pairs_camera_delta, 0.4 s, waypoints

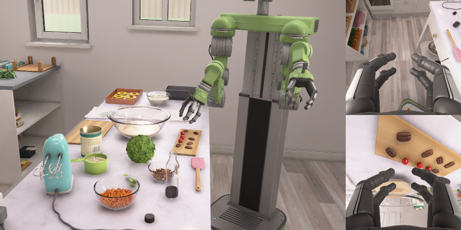R 63 11 1671, -51 86 11, 31 30 -90, 34, tips 18 -25 147, 18 25 146, -18 25 147, -18 -25 147. L 495 -45 1395, -16 88 -45, -98 -9 18, 31, tips 18 24 147, 18 -23 147, -18 -24 147, -18 23 147. Base. Camera 1519, 3 -95 -30

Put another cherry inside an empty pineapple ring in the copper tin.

R: position x=-30 y=+57 z=+1 rotation rx=-0.5 ry=-1.1 rz=-0.3 thumb thumb_x=+0 thumb_y=+0 thumb_z=+0 index index_x=+0 index_y=+0 index_z=+0 middle middle_x=+0 middle_y=-1 middle_z=+0 ring ring_x=+0 ring_y=+1 ring_z=+0 | L: position x=+0 y=-1 z=+1 rotation rx=-0.1 ry=+0.0 rz=+0.0 grip=-1 thumb thumb_x=+0 thumb_y=+0 thumb_z=+0 index index_x=+0 index_y=+0 index_z=+0 middle middle_x=+0 middle_y=-1 middle_z=+0 ring ring_x=+0 ring_y=+0 ring_z=+0 | base forward=+0 left=+0 turn_left=+0.0
